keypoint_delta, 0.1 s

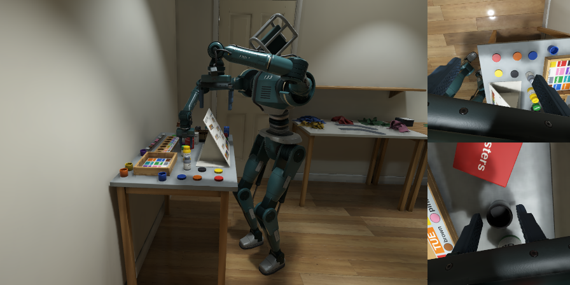R -170 477 1461, 1 99 17, 100 0 -5, 53. L 10 139 951, 0 100 -1, -94 0 34, 110. Base. Camera 1299, 1 29 96, 100 -2 0

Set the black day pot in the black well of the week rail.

R501510500516499499480501501 B500500500
